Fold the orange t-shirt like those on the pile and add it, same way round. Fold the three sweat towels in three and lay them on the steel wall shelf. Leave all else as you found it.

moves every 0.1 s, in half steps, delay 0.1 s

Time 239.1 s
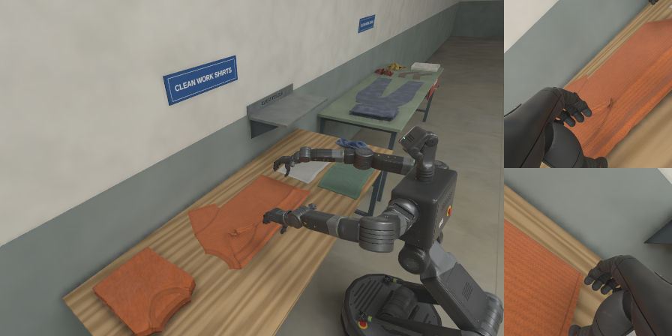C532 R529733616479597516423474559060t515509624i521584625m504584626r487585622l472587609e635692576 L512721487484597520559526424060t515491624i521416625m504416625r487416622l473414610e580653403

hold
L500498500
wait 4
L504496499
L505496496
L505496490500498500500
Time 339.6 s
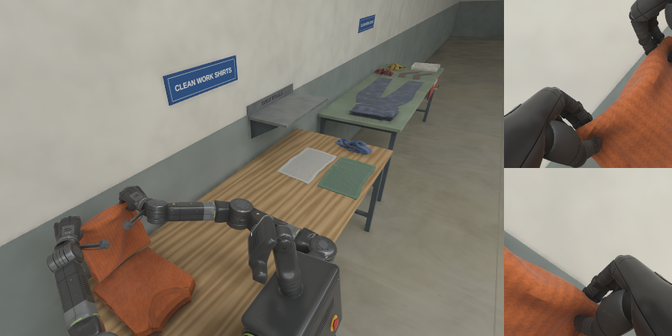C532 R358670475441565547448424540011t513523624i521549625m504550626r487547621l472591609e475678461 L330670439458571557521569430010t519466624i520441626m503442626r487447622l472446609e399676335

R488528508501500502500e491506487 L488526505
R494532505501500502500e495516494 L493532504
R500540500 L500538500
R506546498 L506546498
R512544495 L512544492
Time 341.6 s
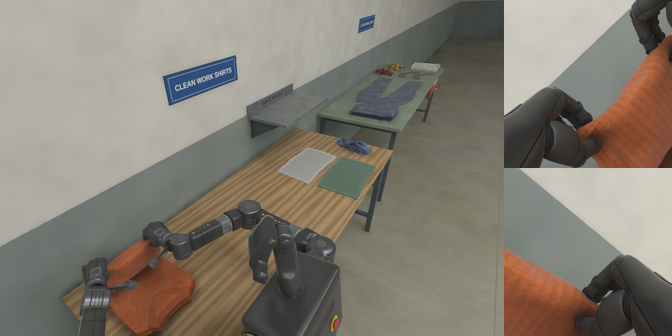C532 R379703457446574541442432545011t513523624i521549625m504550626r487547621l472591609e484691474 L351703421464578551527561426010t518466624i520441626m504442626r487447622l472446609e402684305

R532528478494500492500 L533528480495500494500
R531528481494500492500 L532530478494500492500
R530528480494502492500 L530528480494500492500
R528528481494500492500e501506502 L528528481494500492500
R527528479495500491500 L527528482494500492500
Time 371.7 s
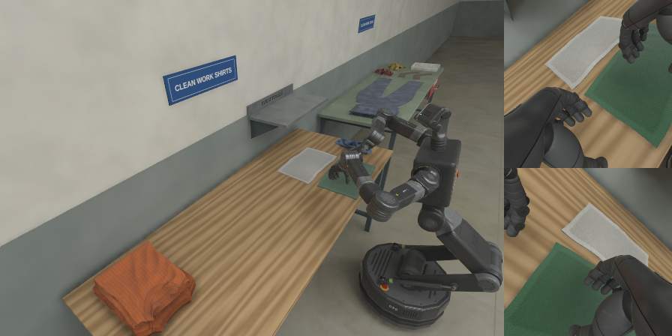C532 R632718600507600495422509562060t515509625i521584626m504585625r487585622l473587609e689670656 L607718567526597504545492411061t515491624i521415625m504416625r487415622l472413609e615682466

R497498505501494502500m500499500r500499500l500498500 L506500500500504503500t500499500i500502500m500501500r500501500l500501500
R491498511501488502500t500504500i500496500m500495500r500495500l500494500 L510500502500510506500t500495500i500505500m500505500r500505500l500505500
R485500513500484503500l500494500 L514502504501514507500i500505500
R483502514500482503500t500504500m500495500r500495500 L515502505501516510500t500495500i500505500m500505500r500505500l500504500
R480502517500478503500t500504500i500496500m500496500r500497500 L517504504501518510500t500501500i499500500m500501500r500503500l500503500
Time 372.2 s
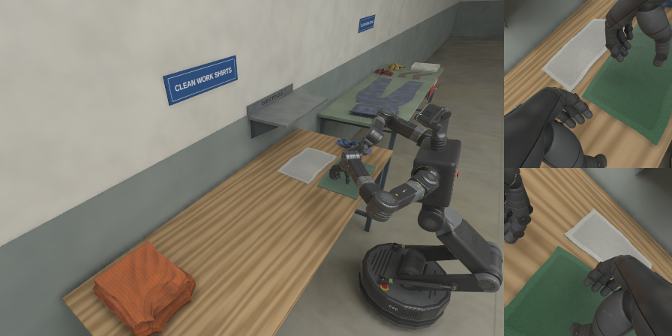C532 R629718602506600496417507555053t515512625i521581626m504580626r487581622l473581609e690671657 L608718568522597503538494408052t515487624i521420625m504420625r487419622l472418609e614682467

R479502518501476504500t500502500i500498500m500499500 L517504504501518510500t500496500i500502500m500501500
R477504517501474504500t500507499i500496499m500498499 L518508506501520510500t500499500m500502500
R476506518501474504500t500501500i500498500m500499500 L519508507501522510500t500497500i500502500m500501500
R476506518501472504500t500505500i500496500m500498500 L522510507501524510500t500492499i500505500m500504500
R474508519501470504500t500498500i500501500m501500500 L521510509502524509500t500498500i500501500m500501500
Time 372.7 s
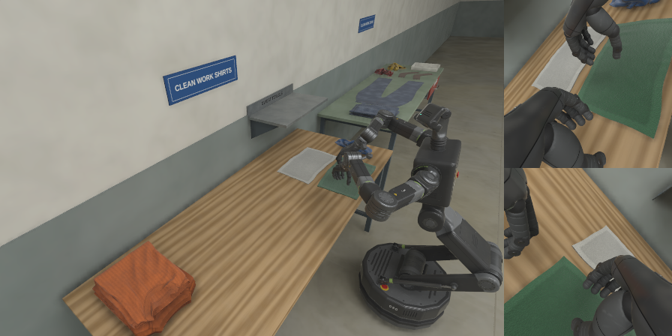C532 R623720606504600498406505535044t515517624i521577625m504577625r487578622l473580609e693675662 L612721569513599500522497402047t515484624i521422625m504422625r487422622l472420609e614682468

R475510516501468504500t500499500i500501500 L521512509503524510500t500501500
R475512516501468504500m500501500 L521514509502524512500i500498500m500499500
R476512515501468504500 L522516510501524510500
R476514515500466503500e509518511 L523516512501526507500
R479516513500464503500 L523518515501526507500
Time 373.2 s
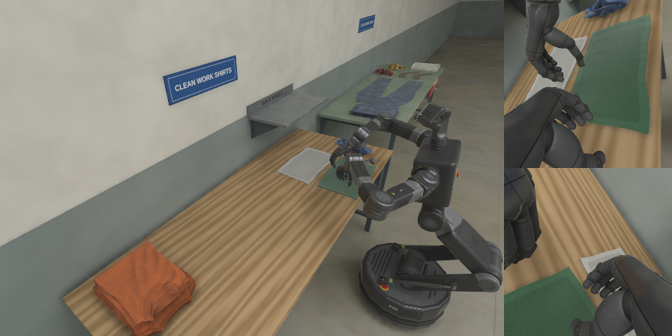C532 R616723610502600500401502510045t515517624i521577626m504577625r487578622l473580609e695680665 L616724571505600500502500400046t515484624i521423625m504423625r487422622l472420609e612683470

R481516511500464503500 L520518514501526507500
R482518507500464503500 L520520514501526504500
R484518506500464503500 L519520516501524504500
R484520503500464503500 L517520517501524504500
R486520502500466500500 L518520518500524503500e485500526
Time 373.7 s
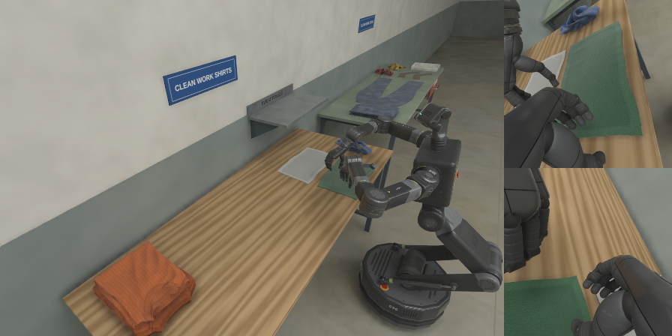C532 R611728613500600500403500478045t515517624i521577626m504577625r487578622l473580609e696686667 L621730575500600500479500402046t515484624i521423625m504423625r487422622l472420609e610683474

R486524499500466500500 L518522518501522502500e488496529
R485526497500466500500 L518524518501522502500e486504527
R485524497500468503500 L517524517500520500500e487506524
R488530495498470501500 L517528517500520500500
R488526495498472501500 L516522518500518500500
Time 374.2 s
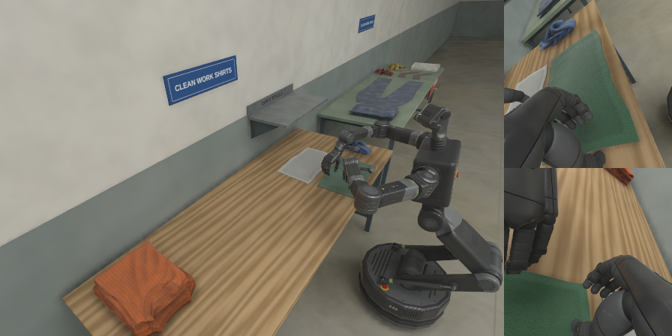C532 R605736612500600500415499447045t515517624i521577626m504577625r487578622l473580609e693694665 L625737580499600500458500409046t515484624i521423625m504423625r487422622l472420609e606684481

R489530493500472500500 L519524516502518499500
R491526492501474502500 L516522515502516499500
R491524492500476503500 L513520515502514499500
R494522492498478501500 L513518515502514499500
R495522494498480501500 L513518512502512499500
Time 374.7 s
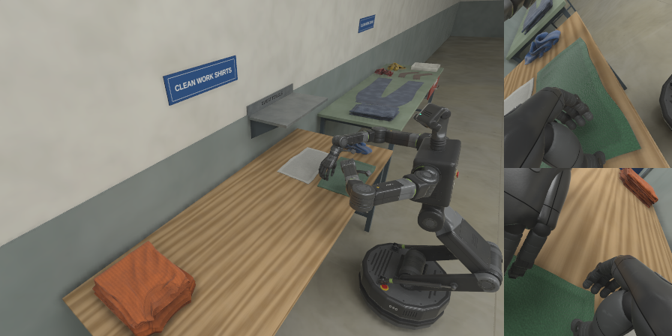C532 R602743611499600499430498429045t515517624i521577626m504577625r487578622l473580609e689700660 L628744584500600501445501417046t515484624i521423625m504423625r487422622l472420609e603687488

R496518493500484500500 L512516511500510500500
R498516494500486500500 L511512509499508498500
L505506506
R502502499 L503502503500502500500
L503498500
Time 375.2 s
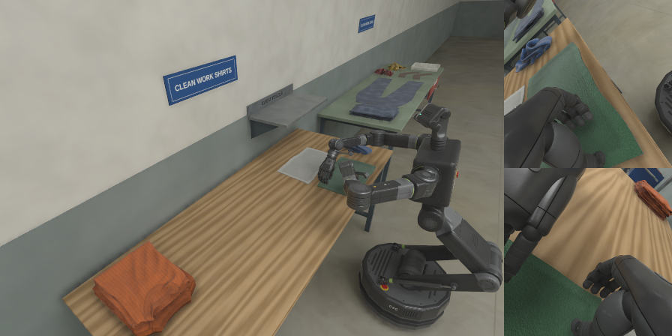C532 R601747609499600498439498421045t515517624i521577626m504577625r487578622l473580609e687704657 L630747586501600501439502421046t515484624i521423625m504423625r487422622l472420609e602689492

hold
hold
R503504503 L503504500
R501510502e499500498 L503510500
R503516500 L503516500
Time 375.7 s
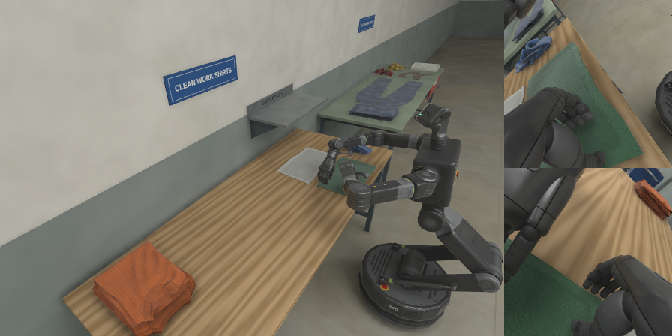C532 R601748609499600498439498421045t515517624i521577626m504577625r487578622l473580609e687705657 L630748586501600501439502421046t515484624i521423625m504423625r487422622l472420609e602689492

R503518500 L501518502
R503520500 L504520502
R503520500 L504520502
R503516500 L504518502
R503512500 L503512500e500502506
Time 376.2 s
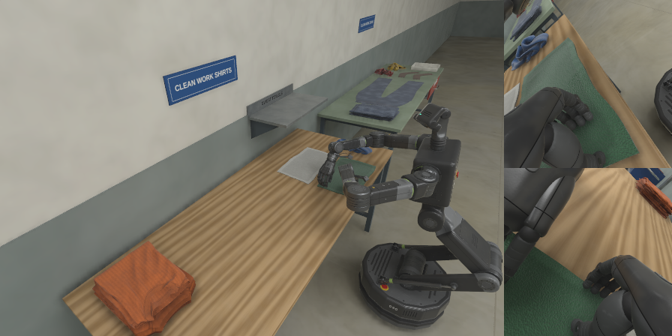C532 R601754609499600498439498421045t515517624i521577626m504577625r487578622l473580609e687707656 L630753586501600501439502421046t515484624i521423625m504423625r487422622l472420609e601692493

R503506500 L503506500e500496506
Lm500499500
Lt500499500
R501504502t500499500
hold
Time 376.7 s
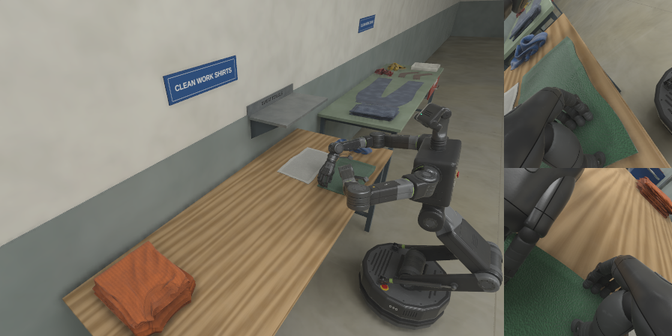C532 R601754609499600498438498421045t515517624i521577626m504577625r487578622l473580609e687707656 L630754586501600501439502421046t515484624i521423625m504423625r487422622l472420609e601691494

hold
Rt500505500i500495500m500495500r500495500l500494500 L504504502t500495500i500505500m500504500r500505500l500504500
R505504503
Ri500494500m500495500r500495500l500494500 L505504503m500504500r500505500l500504500
R505504503t500504500i500494500m500495500r500494500l500494500 L505504503t500495500i500505500m500504500r500505500l500504500
R504504505t500504500i500494500m500495500r500494500l500495500 L505504503i500505500m500504500r500505500l500505500
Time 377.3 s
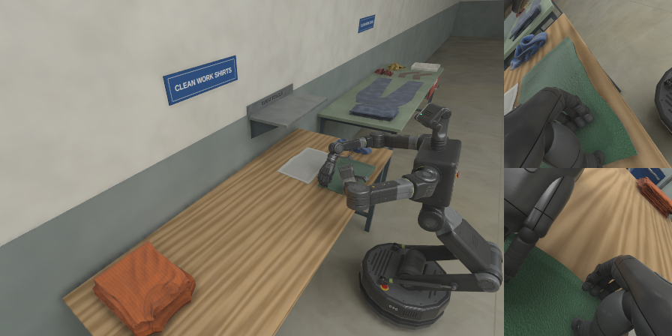C532 R601754609499600498439498421038t515519624i521572626m504572625r487573622l472574609e687707656 L631754587500600501439501421040t515482624i521427625m504427625r487427622l472424609e601691494

R505504506t500504500i500494500m500495500r500494500l500495500 Lt500495500i500505500m500504500r500505500
Rt500505500i500494500m500495500r500494500l500495500 L504504502t500495500i500505500m500504500r500505500l500505500
R505504503t500505500i500494500m500495500r500494500l500495500 L505504503t500494500i500505500m500504500r500505500l500505500
R505504503t500505500i500493500m500495500r500494500l500495500 L505504503i500505500m500504501r500505500l500505500
R507504505t500506500i500493500m500495500r500494500l500495500 L505504503t501494500i500506500m500504501r500506500l500506500
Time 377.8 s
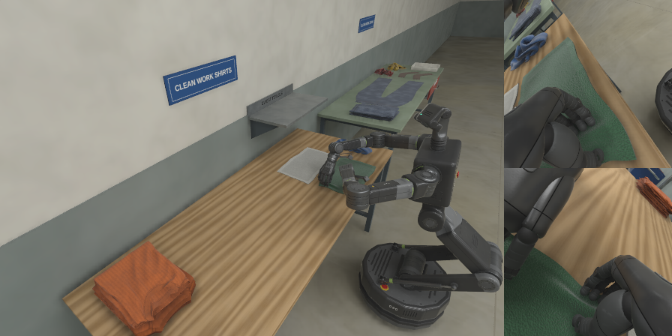C532 R601754610499600498439498421026t515523625i521564626m504565625r487563622l472566609e687707657 L631754588500600501439501421031t514479625i521433626m504433625r487435622l472432609e601691495

R507504505t500506500i500493499m500495500r500494500l500495500 Lt501493500i500506500m500505500r500506500l500506500
Rt500506500i500493499m500495500r500494500l500495500 L504504502t501493500i500506500m500506500r500506500l501506500
R505504503t500506499i500493499m500495500r500494500l500495500 L504504502t500493500i500507500m500506500r500506500l501506500
R505504503t500507500i500495500m500495500r500494500l500495500 L505506503t500493500i500507500m500505500r500506500l500506500
R505504503t500507500i500495500m500495500r500494500l501495500 Lt500493500i500507500m500506500r500506500l500506500
